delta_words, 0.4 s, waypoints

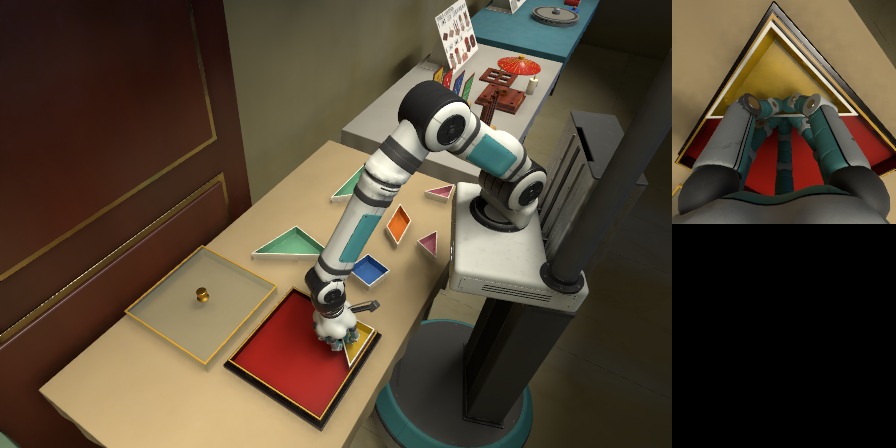R 35 986 615, 16 98 8, -69 17 -71, 10, tips 0 -15 147, 12 -8 146, 7 9 148, -6 10 148, -10 -2 148. Base. Camera 1805, 2 69 73, 100 -2 0

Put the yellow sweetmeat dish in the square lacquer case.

R up 5 away 1 open 16t500490498i511500500m506508499r494508499l489496499
